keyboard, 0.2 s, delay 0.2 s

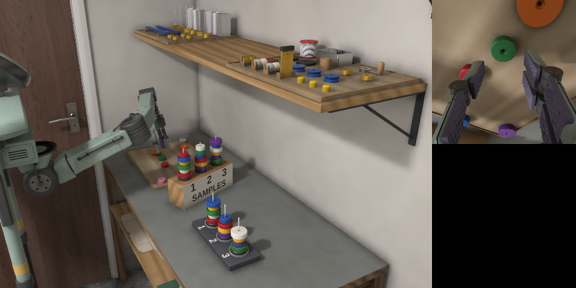R -268 748 1729, 19 98 -10, 43 1 90, 46. Base. Camera 822, -1 39 92, 100 2 0

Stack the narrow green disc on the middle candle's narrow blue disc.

> f18 w1
